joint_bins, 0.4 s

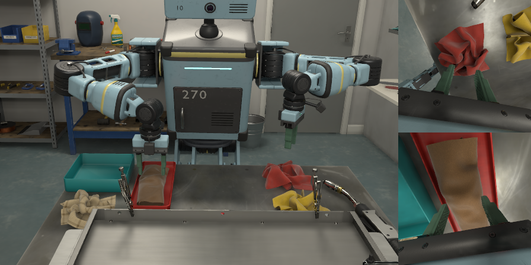R joints 113 43 -105 118 -96 77 -105, 418 -177 57, 0 0 -100, 0 100 0, 64. L joints 119 69 -96 136 -88 88 -51, 348 282 139, 0 0 -100, 89 -46 0, 40. Torso joints 446. Base. Camera 1607 13 659, -93 -3 -36, -3 100 1

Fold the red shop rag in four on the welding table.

144 128 136 127 148 139 123 150 127 128 127 128 127 127 128 92 129 128 128 128
